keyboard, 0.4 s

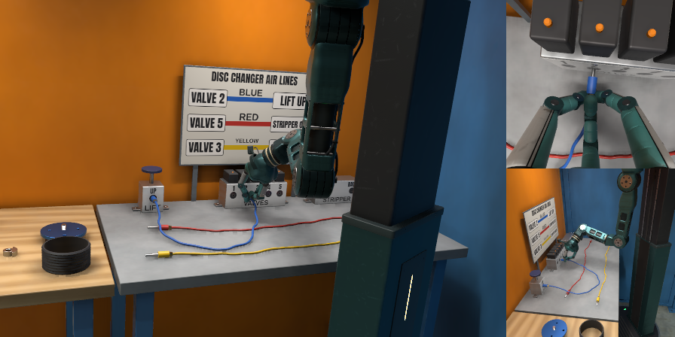R 34 457 1465, -19 92 35, 98 20 0, 7, tips 0 -12 154, 10 6 153, 10 -6 134. Base. Camera 1356, 2 24 97, 100 -8 0

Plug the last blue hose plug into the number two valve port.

> a4 f1 w11 x7 thumb 0 -3 1 index 3 2 2
